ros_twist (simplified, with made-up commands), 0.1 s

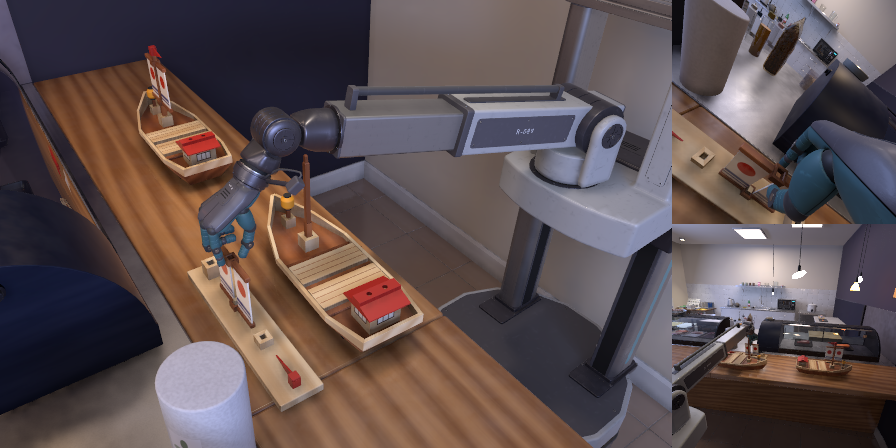R 847 -113 137, 0 1 -100, 100 -4 0, 11, tips 15 25 122, 15 65 122, 7 37 86, -8 32 79, -18 32 70. Base. Camera 1161 624 787, -47 -65 -60, -81 59 0

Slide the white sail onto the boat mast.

twist: {linear: {x: 0.000, y: 0.000, z: 0.000}, angular: {x: 0.00, y: 0.00, z: 0.00}}
gripper: {position: 0.005}
thumb: {thumb_x: 0.000, thumb_y: 0.019, thumb_z: 0.000}
index: {index_x: 0.000, index_y: 0.000, index_z: 0.000}
middle: {middle_x: 0.000, middle_y: 0.000, middle_z: 0.000}
ring: {ring_x: 0.000, ring_y: 0.000, ring_z: 0.000}
little: {little_x: 0.000, little_y: 0.000, little_z: 0.000}
cmd_vel: {linear: {x: 0.000, y: 0.000}, angular: {z: 0.00}}
